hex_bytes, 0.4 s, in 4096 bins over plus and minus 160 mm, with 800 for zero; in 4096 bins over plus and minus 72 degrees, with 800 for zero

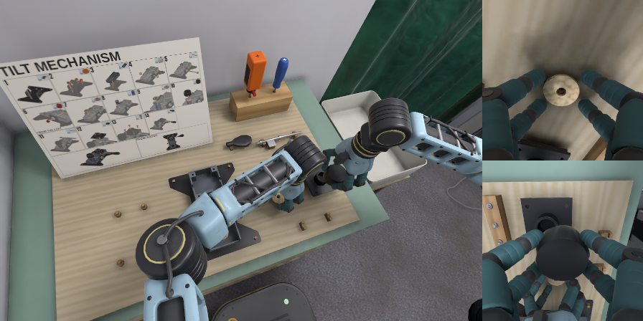R 308 570 284, 0 100 0, 34 0 -94, 35, tips 19 -26 130, 19 25 131, -19 26 131, -19 -27 131. L 175 660 256, 0 100 0, -64 0 77, 35, tips 19 26 131, 19 -25 131, -19 -26 131, -19 26 131. Base. Camera 692, 9 87 48, 99 -11 0

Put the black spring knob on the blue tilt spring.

800800800800800800D1C8008008008008008008008008008008008007FC7FC827800800800AFA800800800800800800800800800800800800800800800
